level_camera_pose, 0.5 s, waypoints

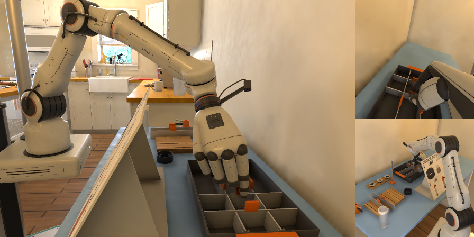R 151 271 453, 31 95 -1, -4 0 -100, 0, tips 21 55 176, 23 76 178, 9 64 90, -15 60 80, -31 59 72. Camera 332, 1 24 97, 100 -2 0
R538568363531595499496500400000t500500500i500500500m500500500r500500500l500500500

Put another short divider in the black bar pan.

R538564364531595499496500400000t500495500i499505500l501500500
